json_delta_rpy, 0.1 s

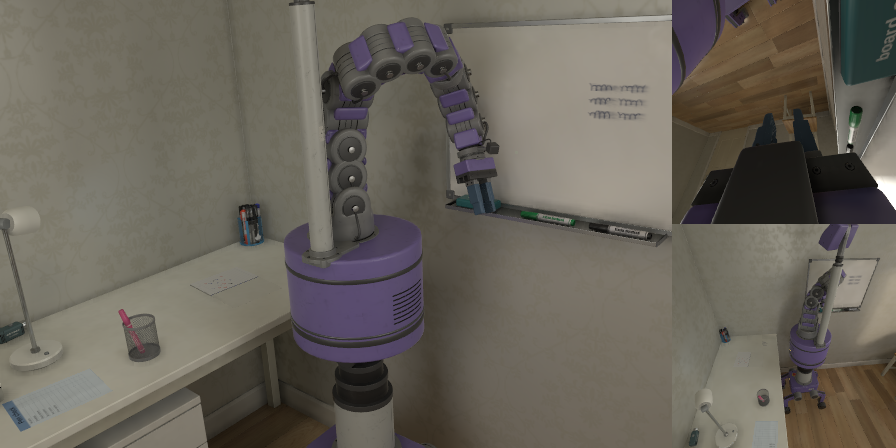R -233 -239 1077, -37 21 -90, -25 -96 -12, 27. Base. Camera -977 1111 1582, 64 -69 -33, -75 -66 -7

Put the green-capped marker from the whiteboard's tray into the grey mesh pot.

{"arm": {"position": {"x": -16.7, "y": -14.0, "z": -0.4}, "rotation": {"roll": -4.2, "pitch": -0.4, "yaw": 2.5}}}
